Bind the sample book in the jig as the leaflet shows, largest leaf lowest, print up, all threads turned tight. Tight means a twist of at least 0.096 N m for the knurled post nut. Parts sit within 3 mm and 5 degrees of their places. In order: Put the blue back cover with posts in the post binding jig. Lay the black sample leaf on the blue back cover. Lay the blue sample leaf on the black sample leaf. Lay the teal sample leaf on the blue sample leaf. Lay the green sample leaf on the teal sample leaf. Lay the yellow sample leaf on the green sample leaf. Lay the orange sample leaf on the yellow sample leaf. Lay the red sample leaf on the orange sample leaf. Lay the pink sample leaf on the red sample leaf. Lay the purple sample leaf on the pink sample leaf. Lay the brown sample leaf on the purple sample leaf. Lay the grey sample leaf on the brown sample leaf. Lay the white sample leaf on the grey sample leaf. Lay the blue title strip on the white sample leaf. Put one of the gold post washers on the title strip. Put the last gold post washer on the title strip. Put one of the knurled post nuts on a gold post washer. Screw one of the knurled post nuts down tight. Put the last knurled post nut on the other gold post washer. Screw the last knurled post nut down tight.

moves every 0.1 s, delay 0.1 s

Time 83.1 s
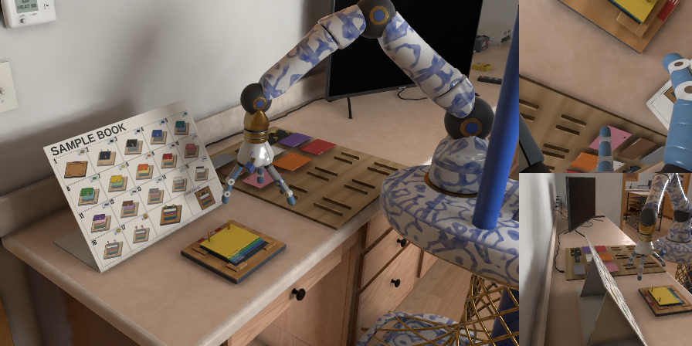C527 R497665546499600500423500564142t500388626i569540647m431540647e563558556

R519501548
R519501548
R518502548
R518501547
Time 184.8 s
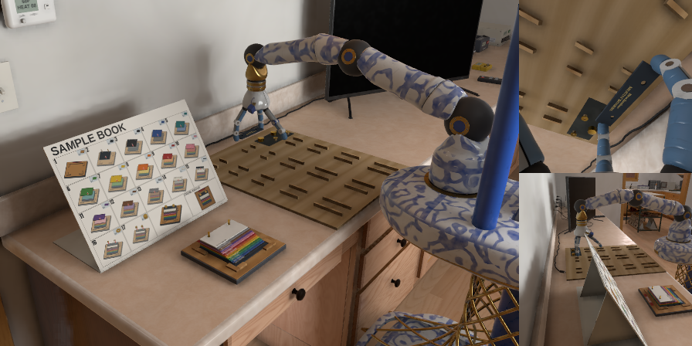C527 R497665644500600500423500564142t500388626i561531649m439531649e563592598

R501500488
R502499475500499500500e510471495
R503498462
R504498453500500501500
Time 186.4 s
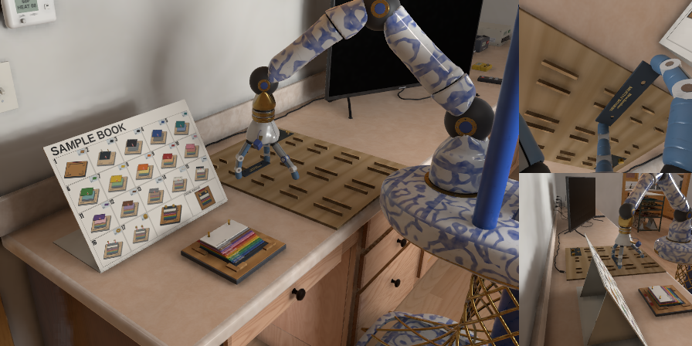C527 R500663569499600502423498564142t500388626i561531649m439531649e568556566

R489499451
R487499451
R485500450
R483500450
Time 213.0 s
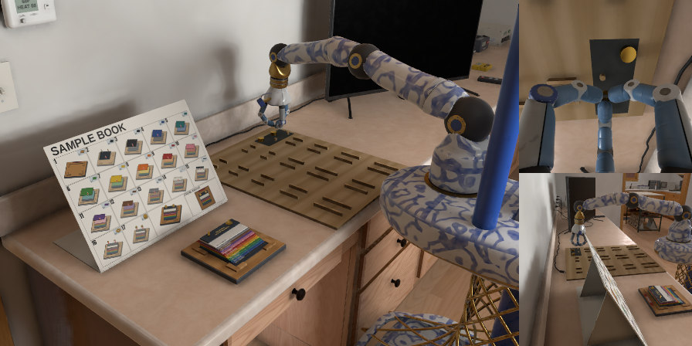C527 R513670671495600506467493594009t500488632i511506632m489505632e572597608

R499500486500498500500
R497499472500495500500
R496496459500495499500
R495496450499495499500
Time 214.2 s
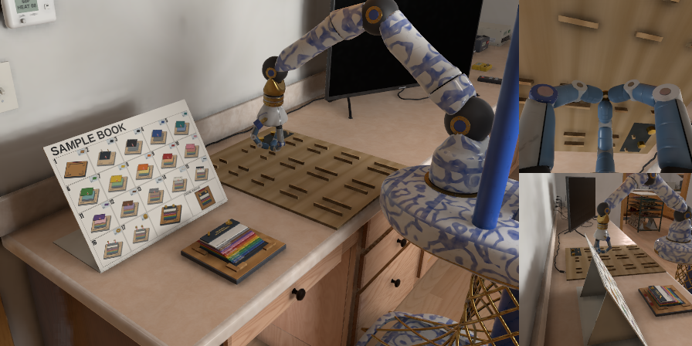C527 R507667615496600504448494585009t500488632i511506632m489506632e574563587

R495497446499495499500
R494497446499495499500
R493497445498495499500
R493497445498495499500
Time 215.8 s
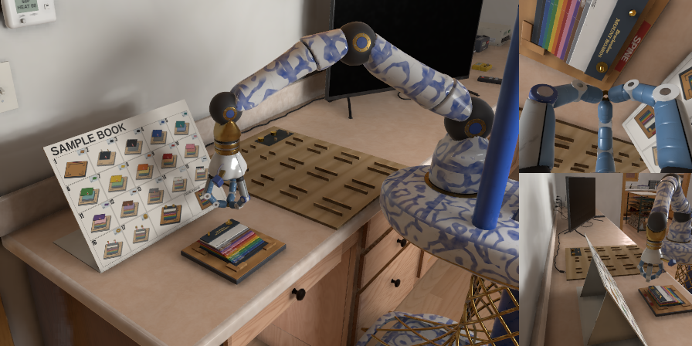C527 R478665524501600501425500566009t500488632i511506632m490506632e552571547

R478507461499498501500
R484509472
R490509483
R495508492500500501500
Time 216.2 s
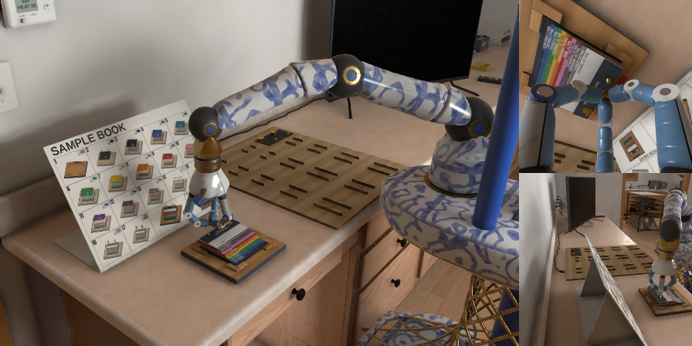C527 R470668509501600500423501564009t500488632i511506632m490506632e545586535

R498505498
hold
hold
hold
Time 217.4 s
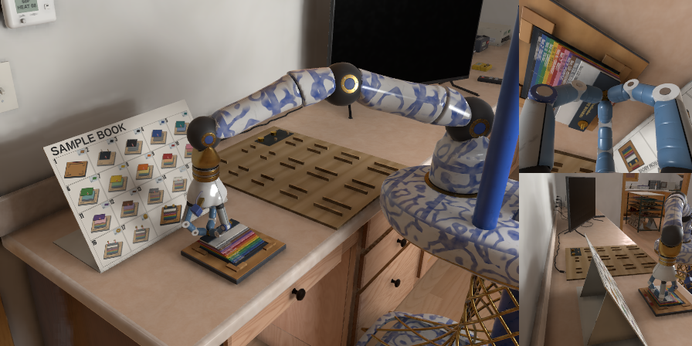C527 R469672508500600500423500564009t500487631i511505632m490505632e544591533

hold
R501501500
R500503500
R500503500
R500502500
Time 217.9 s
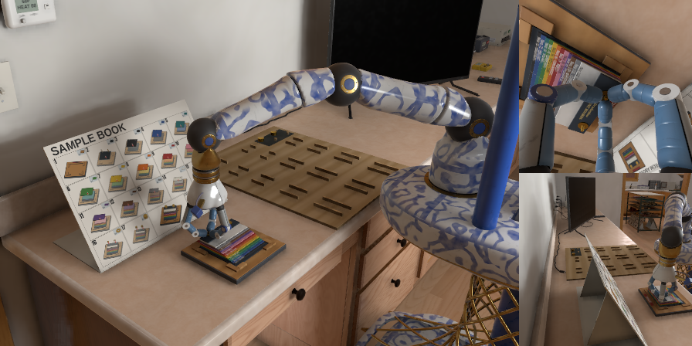C527 R469673508500600500423500564009t500487631i511505632m490505632e544591533

hold
hold
Rt500501500i497498498m502499499
Ri499499500m501500500
Rt500499500i501500500m499500500
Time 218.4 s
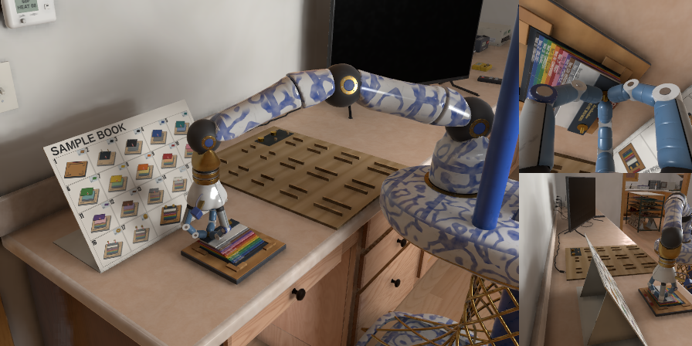C527 R469674508500600500423500564009t500487631i511505632m490505632e544591533

Rt500498500i501501500m499501500
Rt500497500i502501500m498501500
Rt500497500i503502500m497502500
Rt500494500i505503500m494504500
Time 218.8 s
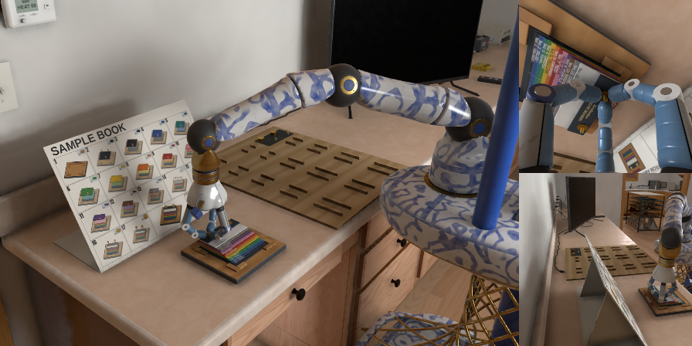C527 R469674508500600500423500564011t500485632i512506632m489506632e544591533

Rt500494500i506504500m493504500
Rt500495501i505504501m494504501
hold
hold
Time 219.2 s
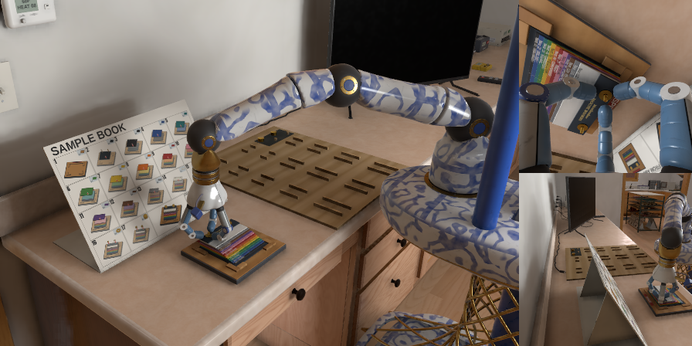C527 R469674508500600500423500564026t500479632i518510632m482510632e544591533

hold
R500499500
R500493500
R500486500
R501479500
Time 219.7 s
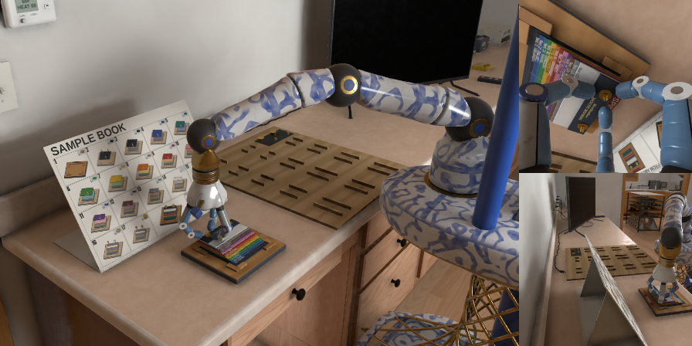C527 R469672508500600500423500564029t500478633i519511633m481511633e544591533

R500477500
R500484501
hold
hold
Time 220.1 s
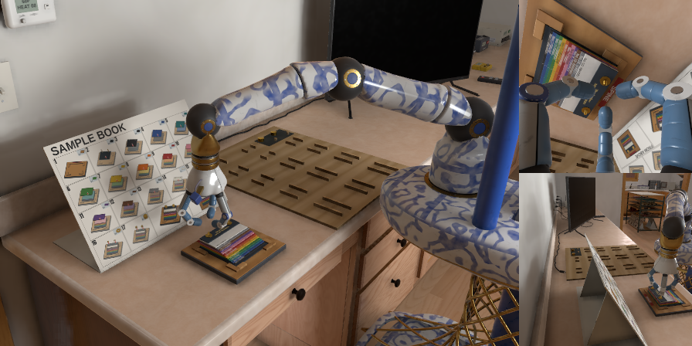C527 R469664508500600500423500564029t500478633i519511633m481511633e545587533

hold
R507500511501500501500t500498500i501501500m499501500
R514500523
R521498535501500501500i501501500e513466527
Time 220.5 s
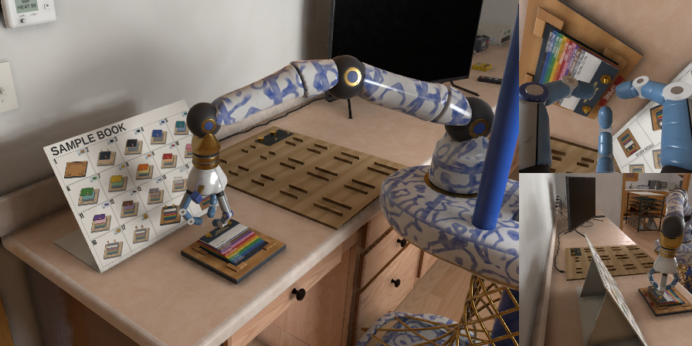C527 R471664511499600501423499564030t500477633i520511633m480512633e547581537

R524499542502500501500e517465530
R526499545
R527499546501500500500
R527499547502500501500
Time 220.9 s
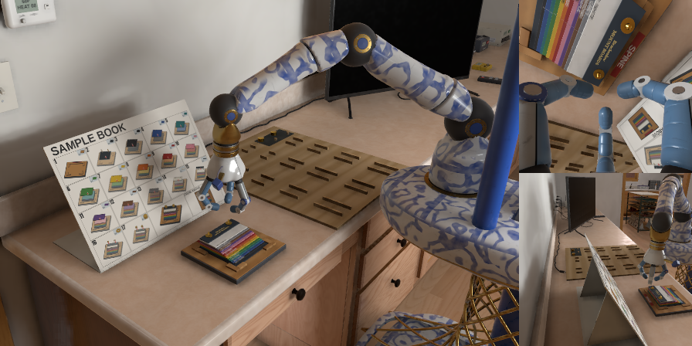C527 R480664527497600503423496564032t500476633i520512633m480512633e553570546

R527499545
R526499545501501500500
R525499547502501500500
R523500548502500500500
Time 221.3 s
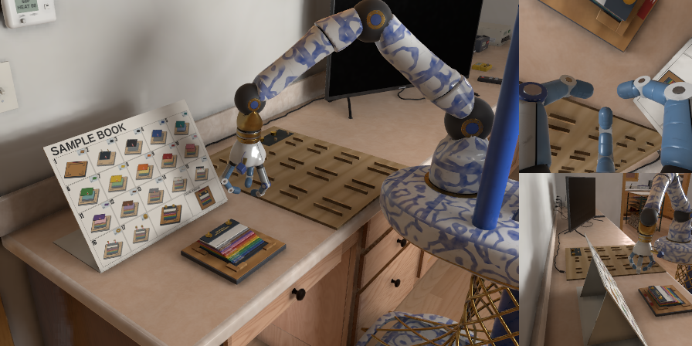C527 R492664547495600505424493564032t500476633i520512633m480512633e563559556

R520501549501500500500
R517501551501500501500
R514501552502500501500
R511502551502500501500
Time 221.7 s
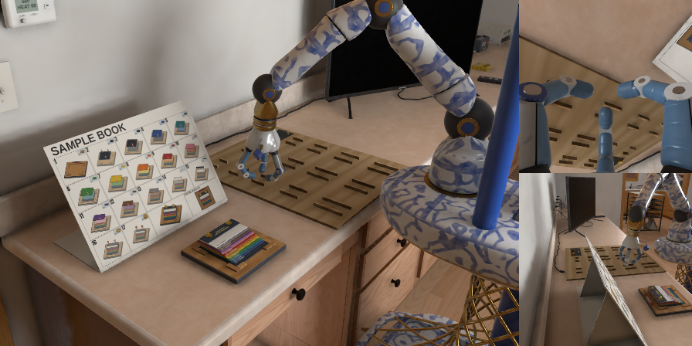C527 R501665572493600507424490564032t500476633i520512633m480512633e571554566

R508503551e507503524
R506503552502500501500e506506525
R505502554
R504502552502500501500
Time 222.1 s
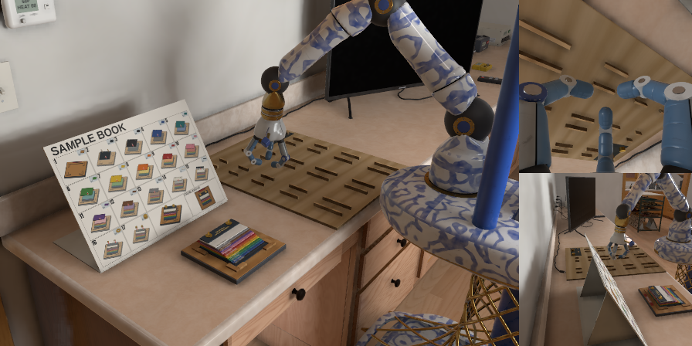C527 R505666594492599509424488564032t500476633i520512633m480512633e574556577

R504503552502501501500
R505503553502501501500
R505503553502500502500
R504503554502500502500
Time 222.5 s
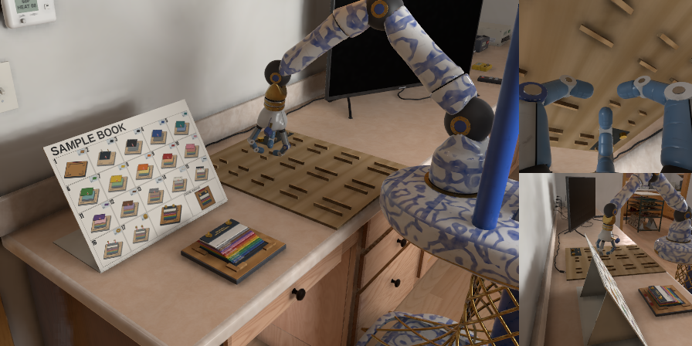C527 R507667614491599511424486564032t500476633i520512633m480512633e575560584

R504502552502500501500
R504502552502500501500
R505503553503500502500
R505503552
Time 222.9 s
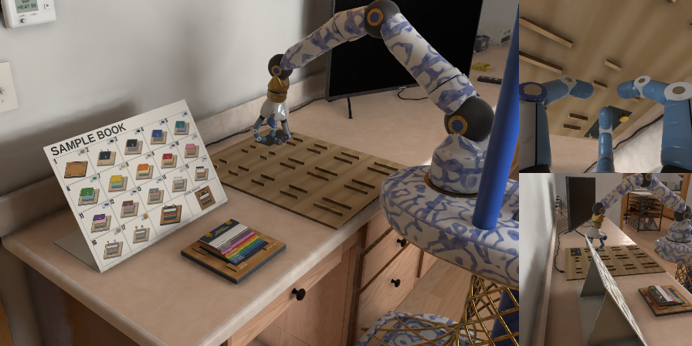C527 R509668638490599513424484563032t500476633i520512633m480512633e577567595

R504503553502500502500
R504503554502500502500
R504503552
R504503549503500502500
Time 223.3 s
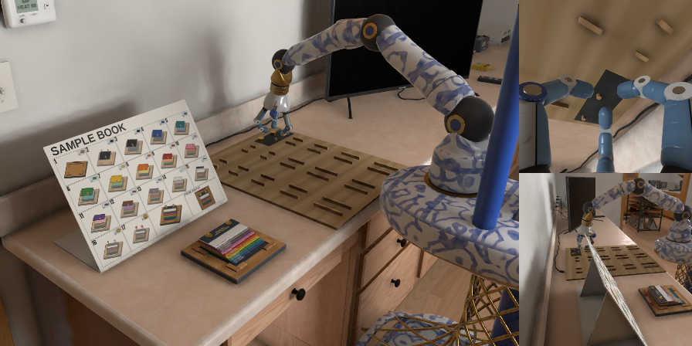C527 R511669664487598515425480563032t500476633i520512633m480512633e578583607

R503503544
R502501534503501501500
R501502524503501501500
R500501512502500501500
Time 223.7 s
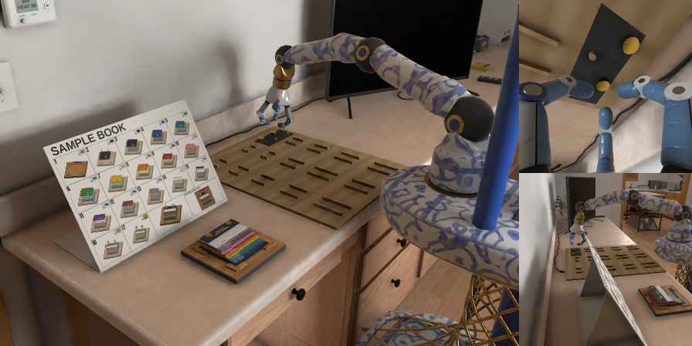C527 R512670680486597517425478563032t500476633i520512633m480512633e577595611

hold
hold
hold
R499509501
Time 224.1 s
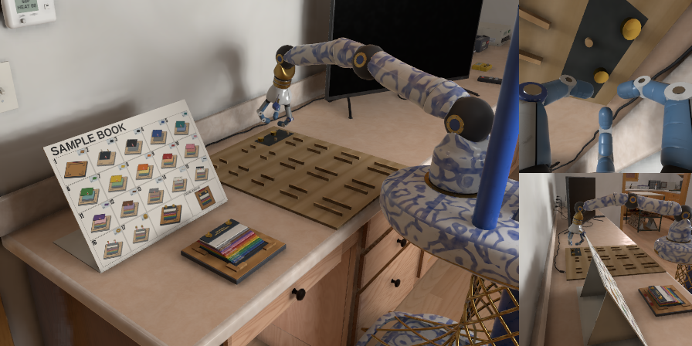C527 R513671683485597519426476562032t500476633i520512633m480512633e576599612

R499519501501500501500
R499522500
R500517500
R500512500
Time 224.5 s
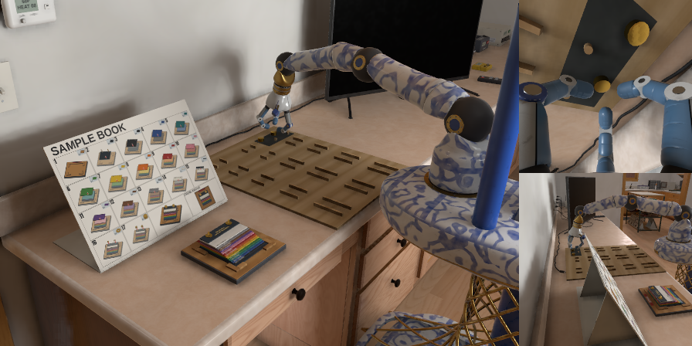C527 R512677683484597520426475562032t500476633i520512633m480512633e576601612

R500508500
R500504500
hold
hold
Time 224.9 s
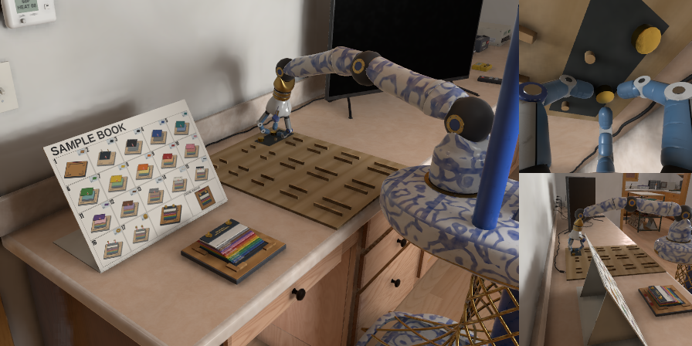C527 R512681683484597520426475562032t500476633i520512633m480512633e576603612

Rt500503500i498498500m502498500
Rt500506500i496497500m504497500
Ri496497500
Rt500504500i495498500m504498500
Rt500503500i495498500m504498500
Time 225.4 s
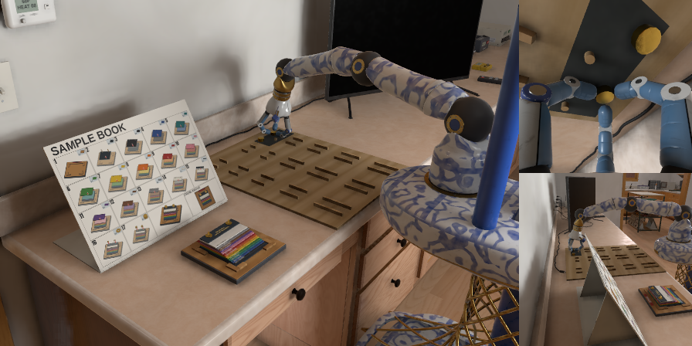C527 R512681683484597520426475562024t500481633i517510633m483510633e576604612

Rt500503500i495498500m504498500
Rt500499500i500499500m504497500
Rt500500499i498498498m502499499
Rt500503497i495497496m504498496
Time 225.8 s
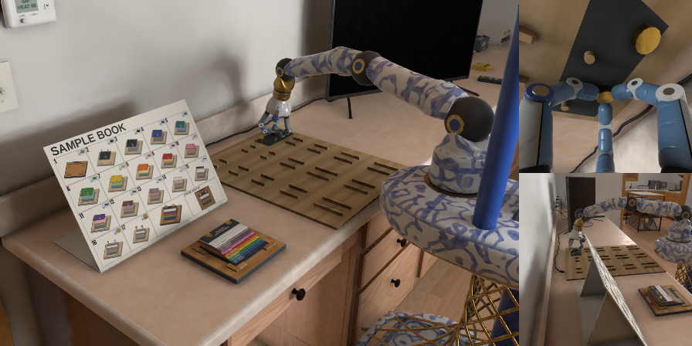C527 R512681684484597520426475562018t500482633i515508634m486508633e576603612

hold
R500499499
R500496500m503498498
R500491500
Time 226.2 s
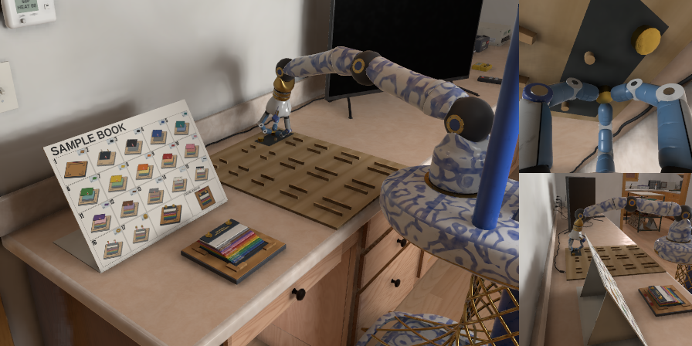C527 R512681683484597520426475562017t500482632i513508632m486508632e576603612

R500486500m504497498
R501481500
R500478500
R500479500
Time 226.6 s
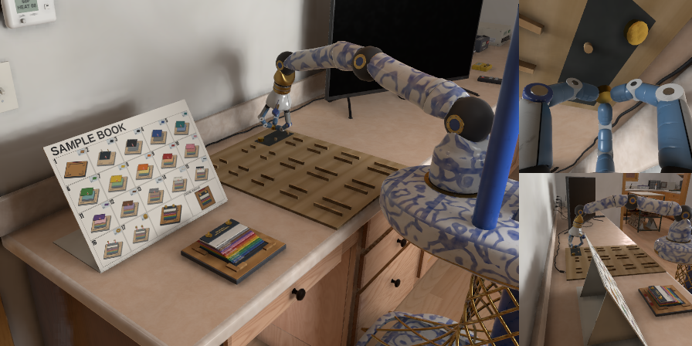C527 R512674683484597520426475562017t500482632i513508632m486507632e576600612

R500487500
hold
hold
hold
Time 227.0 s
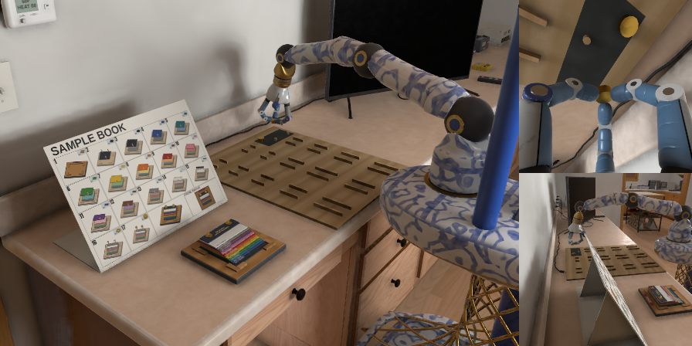C527 R512670683484597520426475562016t500483632i513508632m486507632e576598611

hold
hold
R499499487
R498498472
R497495459e509455488
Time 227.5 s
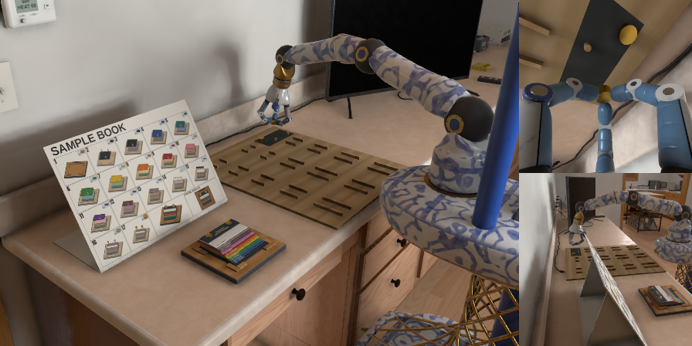C527 R512670680484597520426475562016t500483632i513508632m486507632e577594611

R496496451t500504498i496496497m505497496
R496496447i495496497m506497496
R497496446t500505498
R496496446m506496496
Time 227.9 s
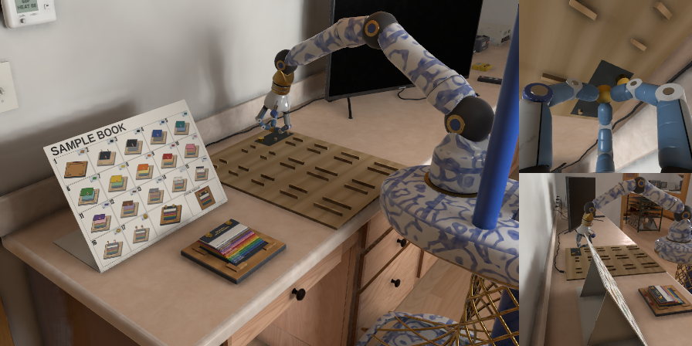C527 R510668659484597521426474562016t500482632i513507632m486508632e579575603

R496496446i494496496
R496496447
R496496446499499500500
R496496446
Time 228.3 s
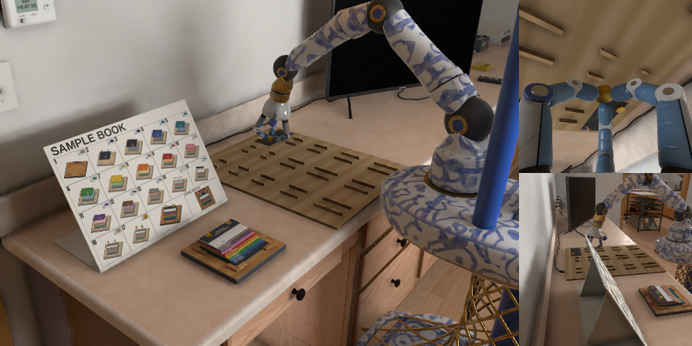C527 R508667635484597521426474562016t500483632i513507632m487508632e578563591

R496496446
R495496446
R495497446t500504497i495496497m505496496
R495497446t500505497
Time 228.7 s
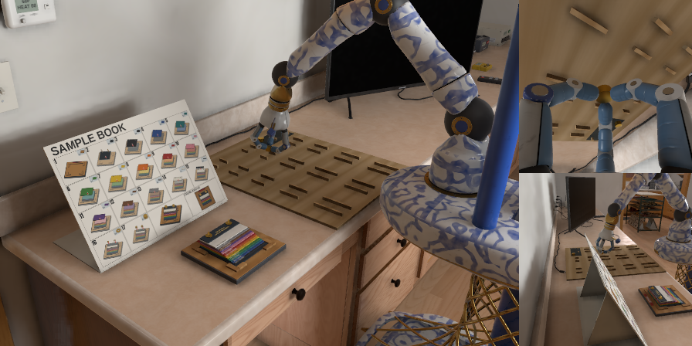C527 R506665609483597520426474562016t500482633i513507632m486508632e576554576

R496496446t500504497
R496496447i496497498m503497498e498492475
R495497446e497494476
R493497447e496496476
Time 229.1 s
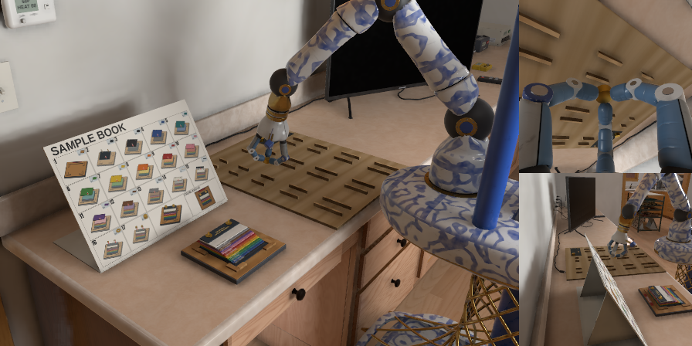C527 R504664588484597520426474562017t500482632i513507633m486508632e575551566

R491497447e494499476
R488497447e492502476
R485498448e490504477
R483499450e488507478
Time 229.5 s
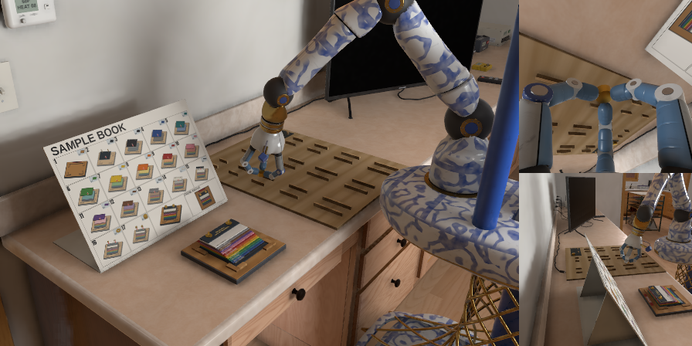C527 R499663565484597520426475562017t500482632i513507633m486508632e572550556

R481499450500499500500e486510479
R479499450e485512479
R478500452e483515478
R477502452e482518477
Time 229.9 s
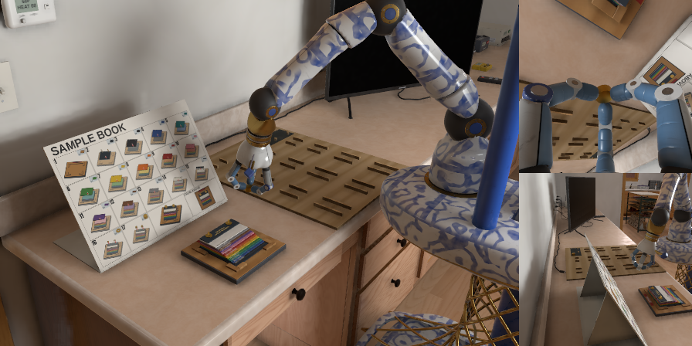C527 R489662541484597520425475561017t500482632i513507633m486508632e564556544

R477504453500500501500e482521477
R481507461e484521480
R486509471i496496497m504496497e487518485
R492509483t500505497i495496496m504495496
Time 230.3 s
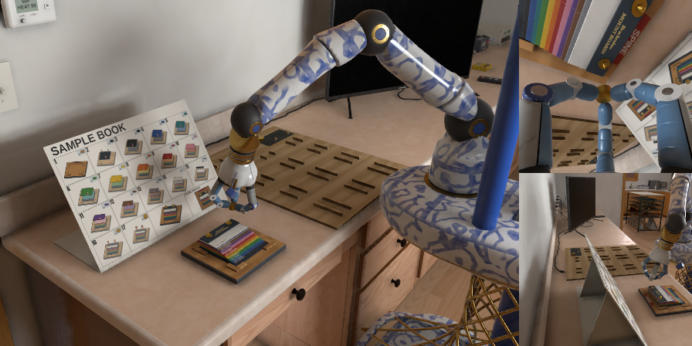C527 R481665525484597520425475561017t500482632i513507633m486508632e558563537

R496508492i496496497m504496497
Rt500504497i497497497m503496497
R500501500
hold
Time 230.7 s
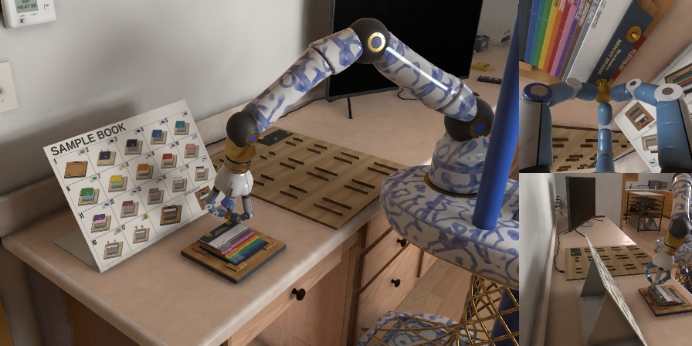C527 R480667521484597520425475561017t500482632i513507632m486507632e556567534

hold
R500502501
R500504500
R500505500
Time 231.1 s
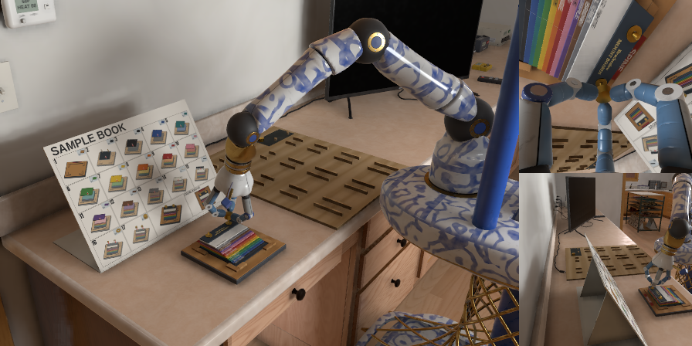C527 R480668522484597520425475561017t500482632i513507632m486507632e556567534

R500503500
R500503500
hold
R500501500
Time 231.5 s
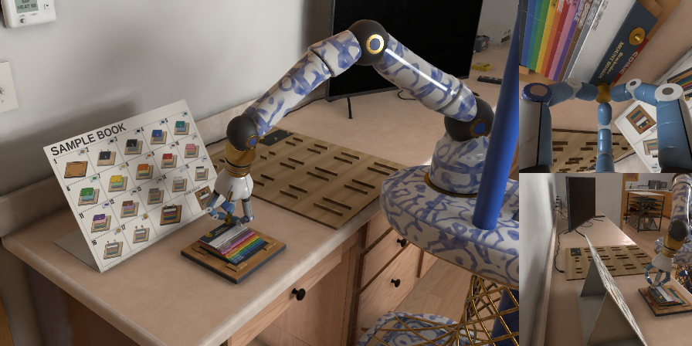C527 R479670522484597520425475561017t500482632i513507632m486507632e555568534

hold
Rt500505497i498497498
R501500500
hold
R500500500t500504498i498498499m502498498
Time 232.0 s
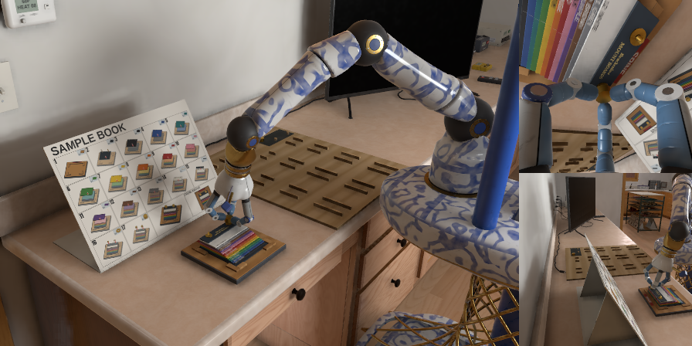C527 R480670522484597520425475561017t500482632i513507632m486507632e555568534

R500501500t500501499i499499499m501499499
R500501500t500499500i501500500m499500500
R500501500499500499500t500498500i501501500m499501500
R500501500498500497500t500497500i502501500m498501500
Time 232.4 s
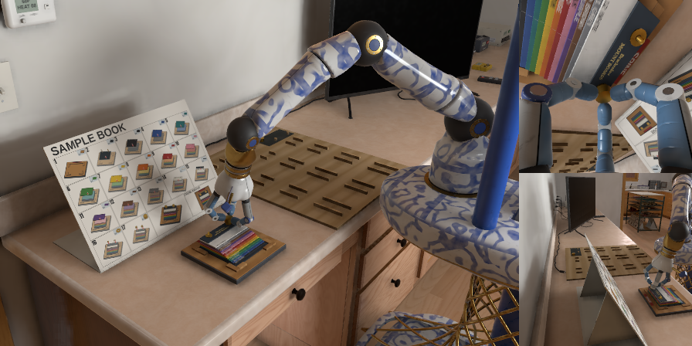C527 R480670521484597519425475562018t500481632i514507632m485507632e555568534

R500502501494500494500t500497500i503502500m497502500
R500503501490500492500t500497500i504502500m496502500
R500504501488500491500t500499500
R499503501488496490500i503502500m498501500
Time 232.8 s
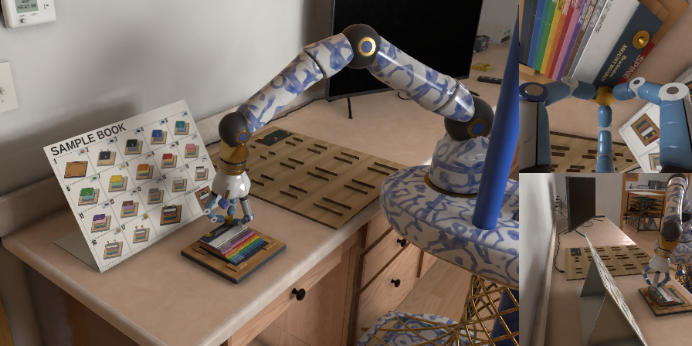C527 R480672521495600507423491564026t500477632i517509632m482509632e551572541

R499501501493477493500m499501500
R500500501497457497500
R501500499499447500500m499501500
R500500500500444500500
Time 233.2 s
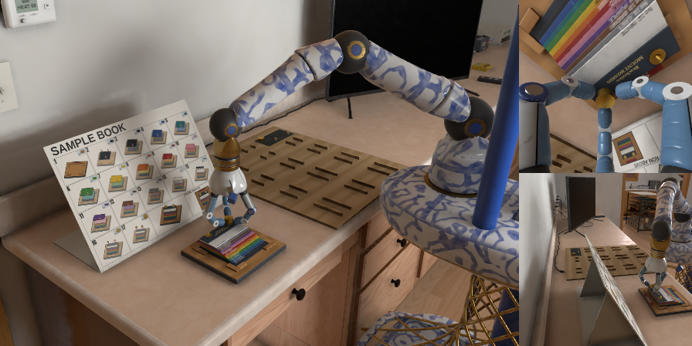C527 R480672521500600500403500526028t500478632i519511632m481510632e549576546

R500500500500444500500
R500500500500445500500
R500499500500444500500e497508514
R500500500500445499500
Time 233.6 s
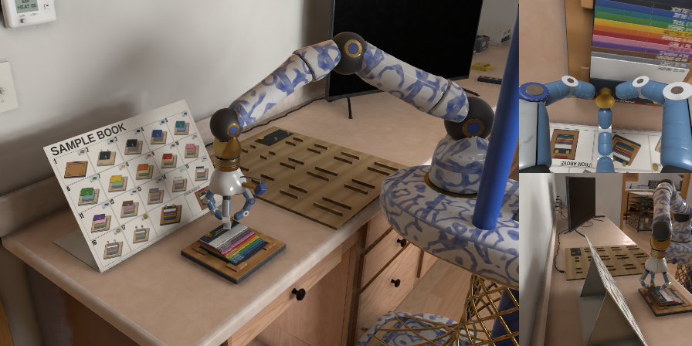C527 R480672521500600500417500445029t500478632i519511632m480511632e549578551

R500500500500445500500
R500500500500446500500
R500500500500446500500
R500500500500445500500
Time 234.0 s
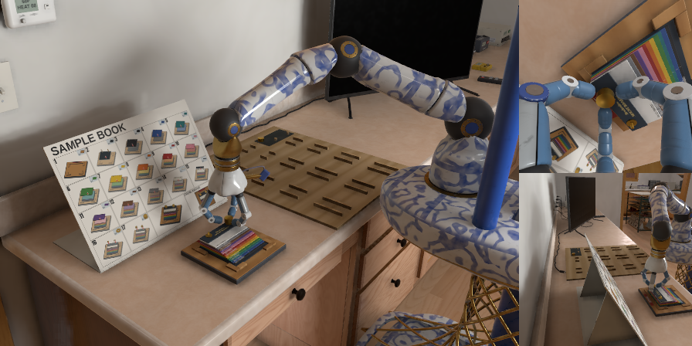C527 R480672521500600500484500401029t500478632i519511632m480511632e548581556

R500499500500444500500
R500500500500444500500e498510510
R500500500500446500500
R500500500500445500500
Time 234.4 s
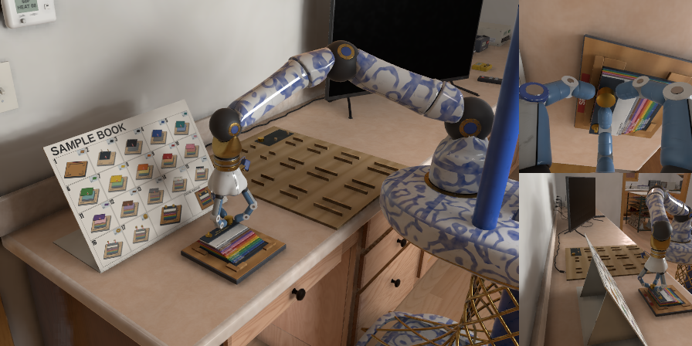C527 R480672521500600500571500430029t500478632i519511632m480511632e547586561

R500499499500446500500
R500500500500449500500
R500500501500467500500
R501500500
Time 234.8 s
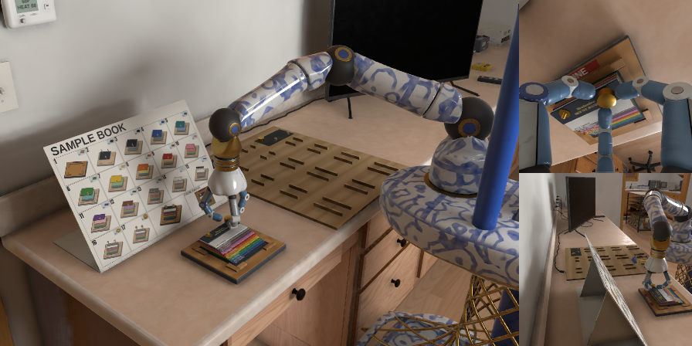C527 R480672521500600500599500488029t500478632i519511632m480511632e546588563

hold
hold
R500500500500502500500t500503500i498499500m502500500
R500500500500504500500t500505500i496498500m504499500e499503502
